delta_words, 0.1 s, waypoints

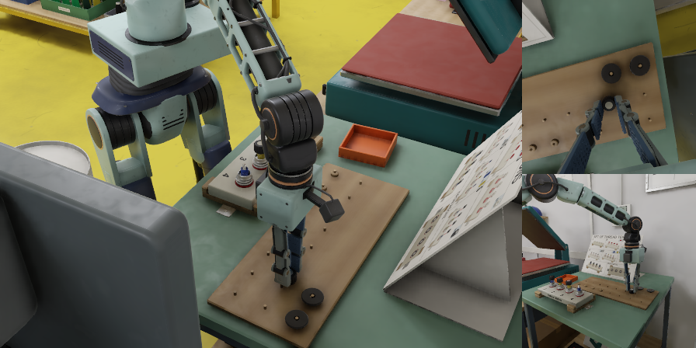R 35 729 709, 0 100 -1, -52 -1 -86, 25. Base. Camera 771, -1 61 79, 100 1 0

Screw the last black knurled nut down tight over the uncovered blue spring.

R left 1 up 43 away 1 ccw 14 close 7 B501500500
